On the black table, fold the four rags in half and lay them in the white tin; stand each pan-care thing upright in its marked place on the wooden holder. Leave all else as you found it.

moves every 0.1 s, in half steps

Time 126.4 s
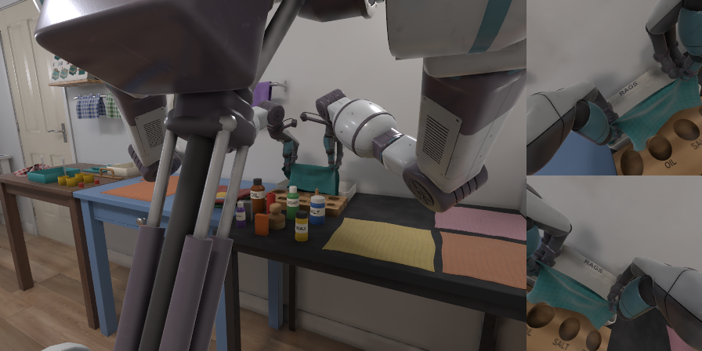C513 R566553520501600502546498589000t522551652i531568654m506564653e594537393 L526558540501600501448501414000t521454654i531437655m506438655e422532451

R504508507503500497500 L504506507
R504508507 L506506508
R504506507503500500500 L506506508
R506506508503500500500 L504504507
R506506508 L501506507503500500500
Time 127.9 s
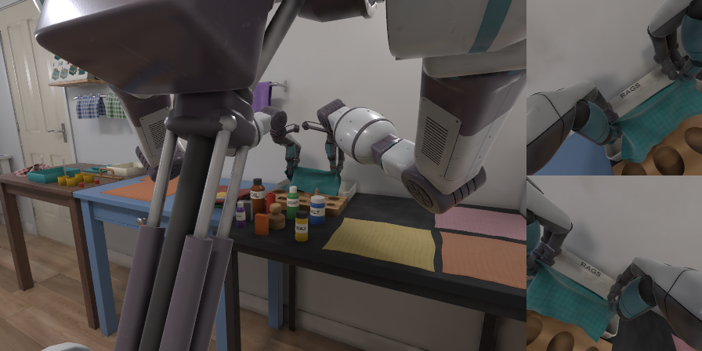C513 R570559526504600508546491589000t522551652i531568654m506564653e593537393 L529562546502600503449504414000t521454654i531437655m506438655e427533452

R503506508 L504506507
R504508507 L503506508
R504508507501500499500 L503506508501500499500
R504508507503500497500 L504506507
R503506508504500499500 L503506506
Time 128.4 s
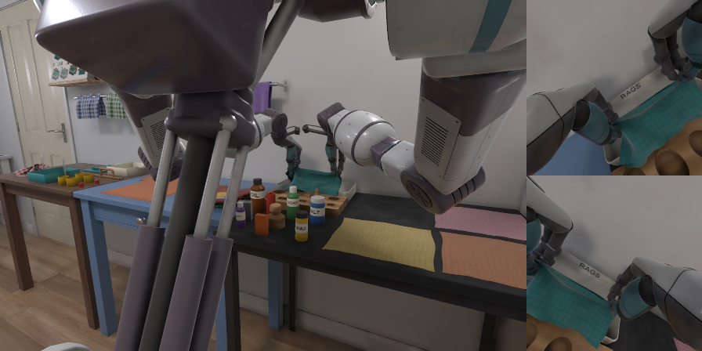C513 R570560528505599510545489588000t522551652i531568654m506564653e592538393 L530564548503600504449505414000t521454654i531437655m506438655e428534452

R504506507504500499500 L503504506503500500500
R504508507 L503506508
R504510507501500499500 L504506507
R503508508504500499500 L504506507
R503506508 L504506507501500499500
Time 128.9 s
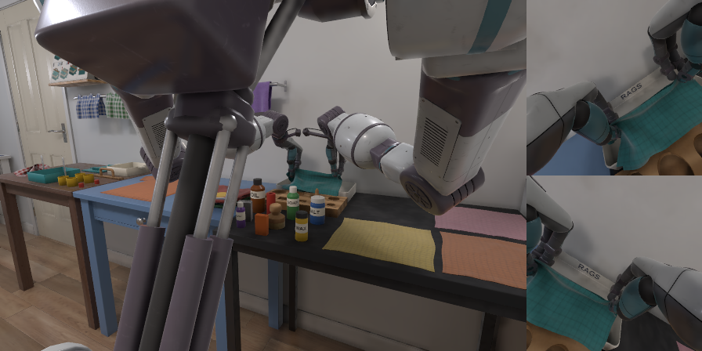C513 R571563531506599513545485588000t522551652i531568654m506564653e592538393 L531566550503600505449506414000t521454654i531437655m506438655e430534453

R504508507e506496500 L504506507
R504506507503500497500 L504506507501500499500
R504506507 L503506508
R504508507504500499500 L503506508501500499500
R504508507 L504504507
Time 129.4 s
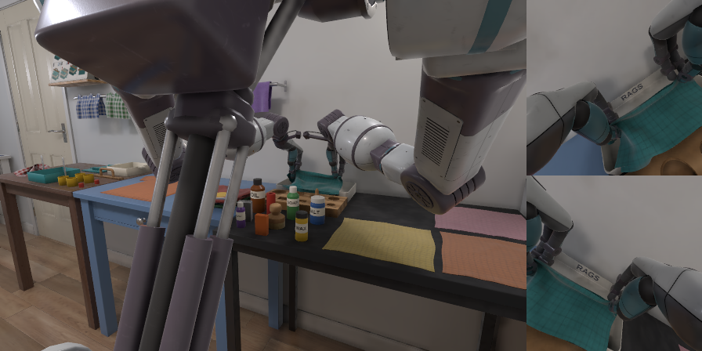C513 R573564533508598516545483588000t522551652i531568654m506564653e592538393 L532567552504600506449507415000t521454654i531437655m506438655e431534453

R504508507504500499500 L504506507
R503506508 L504506507503500500500
R504508507503500497500 L503506508
R504508507 L503506508501500499500
R503508508504500499500 L503506508501500499500
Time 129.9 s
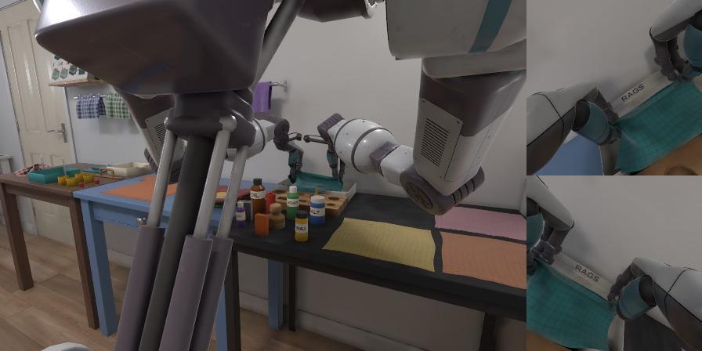C513 R574566535509598518545480587000t522551652i531568654m506564653e592538393 L533569554504600507449508415000t521454654i531437655m506438655e433535453

R504506510 L503506506
R504508507504500499500 L504506507501500499500
R504506507 L504504507
R504508507503500497500 L504506507501500499500
R504506510 L504506507
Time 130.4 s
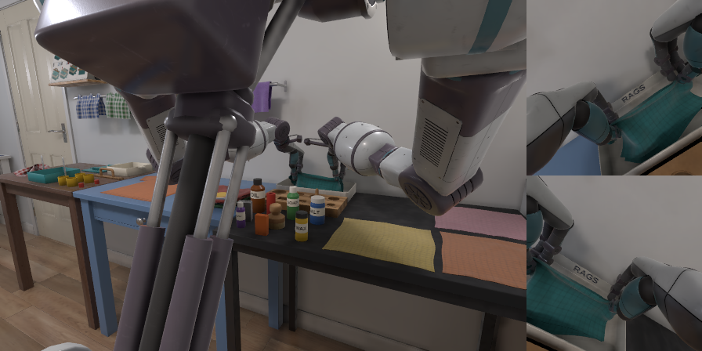C513 R575568537511597520545477587000t522551652i531568654m506564653e591538393 L534570556505600508449510415000t521454654i531437655m506438655e434535453

R503506508504500499500 L504506507503500500500
R504506507 L504504507
R504508507504500499500 L504506507501500499500
R506506508 L503506508501500499500
R503508508504500499500 L501506507
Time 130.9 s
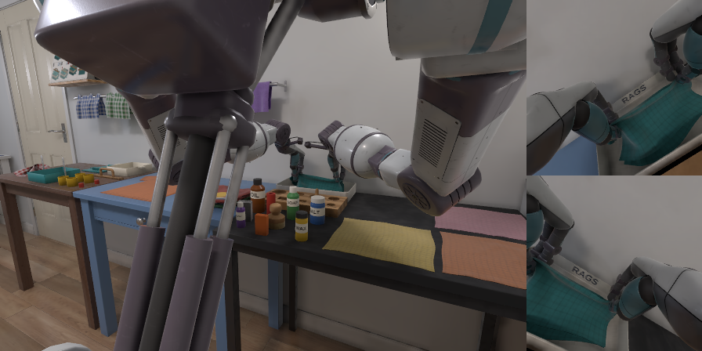C513 R576570539512597523544474586000t522551652i531568654m506564653e591538393 L535572558506599510449511415000t521454654i531437655m506438655e436535453

R503506508 L504506507501500499500
R503506508503498497500 L504506507
R506506508503498497500 L503506508503500500500
R506508508504500499500 L503506508503500500500
R504506507 L504506507501500499500
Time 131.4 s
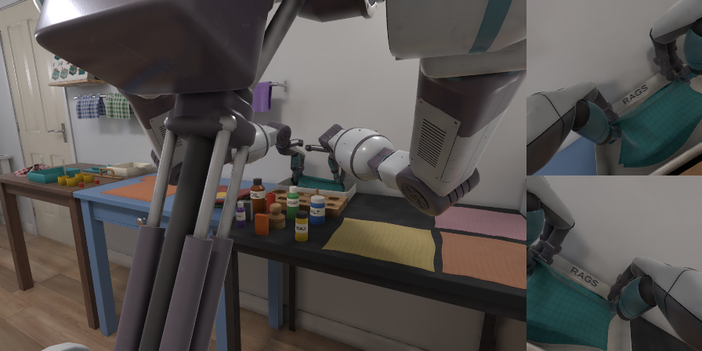C513 R577572542513596526543470585000t522551652i531568654m506564653e590538394 L536573560506599511449513415000t521454654i531437655m506438655e437536453

R504504507504500499500 L504504507501500499500
R506506508 L504504507503500497500
R506508508503500497500 L503508506
R504506510504500499500 L503508506
R503506508504500499500 L504506507503500500500
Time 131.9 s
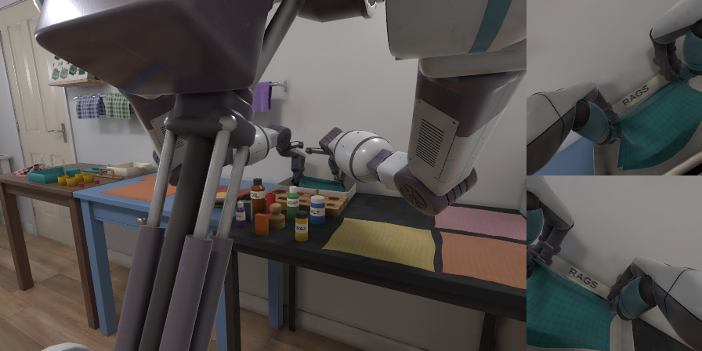C513 R578573544514595529543468584000t522551652i531568654m506564653e589538394 L537575562508599512449515415000t521455654i531437655m506438655e439536453

R504506507504500499500 L504504507
R506506508503500497500 L504506507501500499500
R506506508503500497500 L503504508501500499500
R504506510504500499500 L503506508501500499500
R503506508504500499500 L503506508503500497500
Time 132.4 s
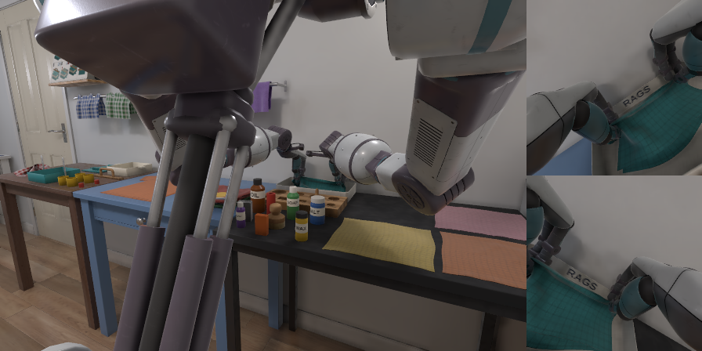C513 R580575546516593532542464583000t522551652i531568654m506564653e588538395 L538576565509599514449517416000t521455654i531437655m506438655e440536453

R504506507 L504506507
R506506508503500497500 L504506507503500500500
R506504508504500499500 L504504507503500500500
R503506508504500499500 L504506507
R503504506 L503504506501500499500
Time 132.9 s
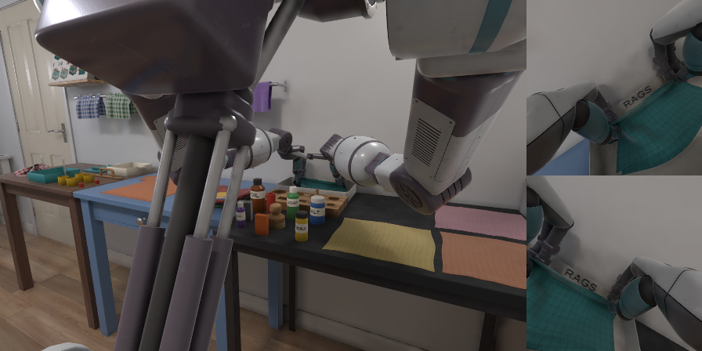C513 R581576549517592535542461582000t522551652i531568654m506564653e587538395 L539578566509598516449519416000t521455654i531437655m506438655e442536453

R501502504501500499500
hold
hold
hold
Rt503524490i498483493m500495497 Lt502477491i498515493m500507496
Rt502512495i498492496m500501499 Lt501487495i499505498m500499498
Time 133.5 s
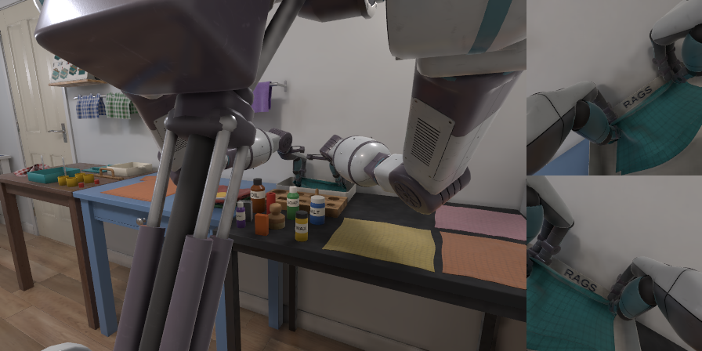C513 R581576549518592535542461582000t522551652i531568654m506564653e587538395 L539578567510598516449519416000t521454654i530437655m506438655e442537453

Rt500496500i499503499m500510501 Lt501500498i499493499m500489499
Rt500488501i499509500m500513502 Lt500507500i500487500m500487500
Rt500486502i500509501m500512502 Lt500509500i500486499m500486500
Rm500506501 Li500490500m500493501
Rt500497500i500502500m500501500 Lt500503500i500497500
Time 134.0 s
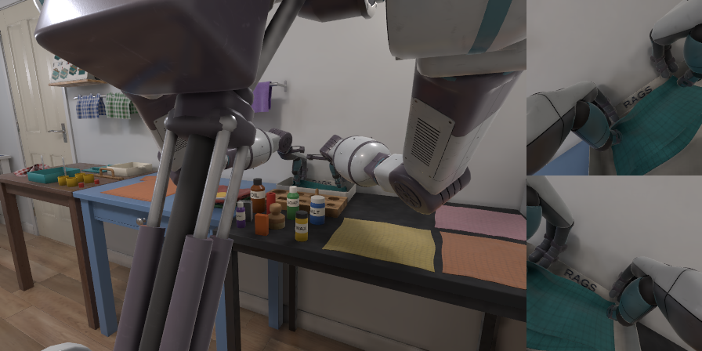C513 R581576549518592535542461582019t521538653i530578655m506578655e587538395 L539578567510598516449519416020t521462653i530422654m506422654e442537453

hold
Ri500499500 Lt500499500
Li500501500
hold
hold
R500494500501500499500 L501494501501500499500
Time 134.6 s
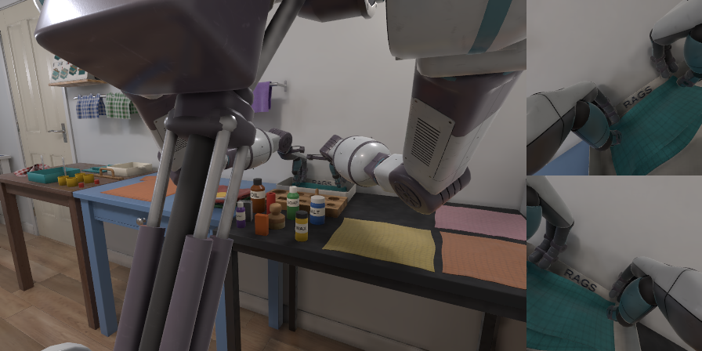C513 R581576549518592535542461582018t521539653i530577654m506577654e587538395 L539578567510598516449519416018t521461653i530423654m506422655e442537453

R500488500504500499500 L501488504503500497500
R499480501504500499500 L503482506506498497500
R501474501504500499500e510494501 L503476506507498496500
R500464500e513490501 L504470507508500494500
R499460499e511490503 L503466508511500494500
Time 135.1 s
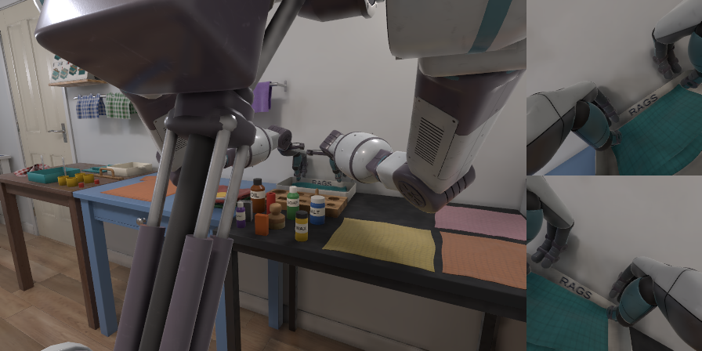C513 R581569549519591538541458581018t521539653i530577654m506577654e589537395 L540571569513597522451526417018t521461653i530423654m506422655e441537453

R497458497e510490504 L504464504510500496500
R499458493497500500500 L501460501507500496500
R499458487496500501500 L499458499
R496462482493500504500 L494460492
R496466476490500504500 L492462486499500501500
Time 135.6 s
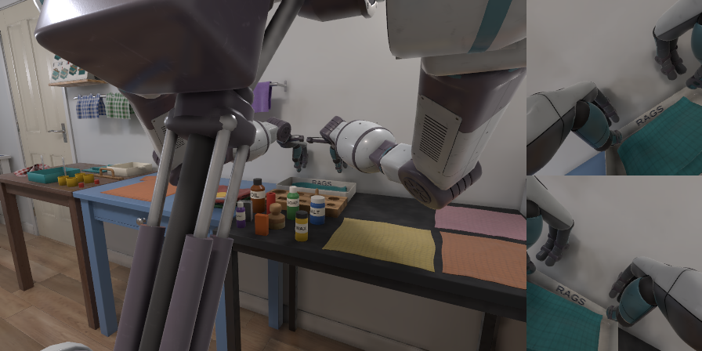C513 R580559546517592535542461582018t521539653i530577654m506577654e592535395 L540561568516595527451531418018t521461653i530423654m506422655e439536453

R494466475489500506500t500497500i500503500m500502500 L490462482496500501500t500502500i500498500m500498500e479486507
R494470472487500507500 L489466477494500503500
R494474472486500506500m500502500 L486470475494500503500i500498500
R496478470486500506500t500497500i500503500m500503500 L486474472493500504500t501504500i500496500m500497500
R496480470486500506500i500502500e513490501 L484476470492500506500t501502500i500498500m500499500
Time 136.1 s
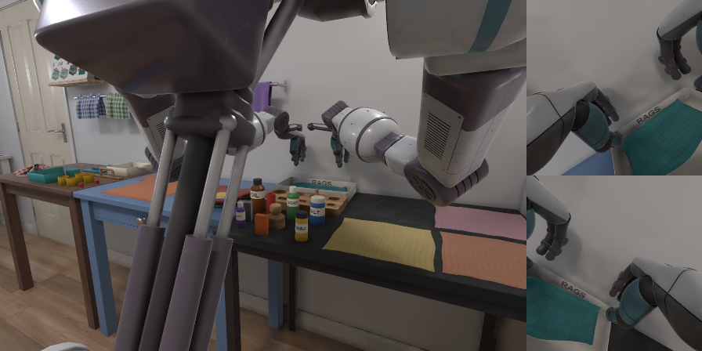C513 R578552538512596525543473586025t521535653i530581654m506581654e595534395 L536553561513597522451526417025t521465653i530419654m506419655e433533454

R496482470486500508500t500496500i500504500m500504500e513490501 L484478470489500506500t500505500i500496500m500496500
R494484472487500507500t500498500i500502500m500502500e508492503 L484480470489502506500t500502500i500499500m500498500
R493490476489500506500t500496500i500504500m500504500 L487484473489502506500t500505500i500495500m500495500
R493494479489500506500t500498500i500502500m500502500 L489488477492500506500t500501500i500498500m500499500
R496494484490500504500t500495500i500504500m500505500 L492492483493500504500t500504500i500496500m500496500
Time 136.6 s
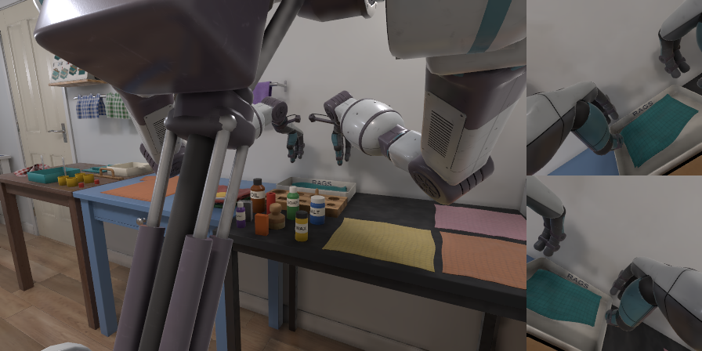C513 R577549531507599515545484588034t521531653i530585654m506585654e597533395 L533549554508599514449516415034t521469653i530415654m506415655e430531455

R499494490 L494496489494500503500t500503500i500497500m500497500
R500498494 L497498494
L499498499499500501500
hold
hold
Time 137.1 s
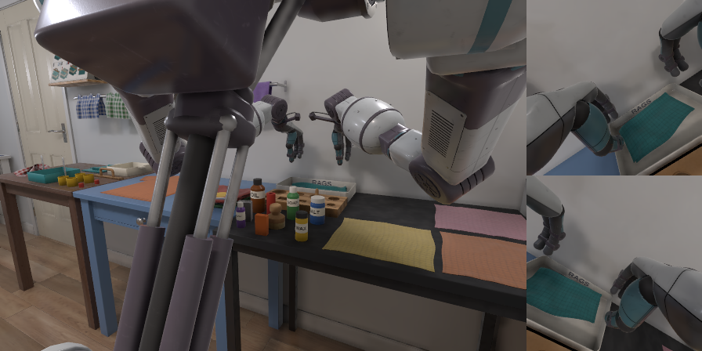C513 R577548530506599513545485588040t521528653i530588654m506589654e597533395 L532548553507599512449514415039t521472653i530412655m506412655e429530455

hold
R499500501e475514503
Re448532501
R497502500499500501500e434540501
Re431536501
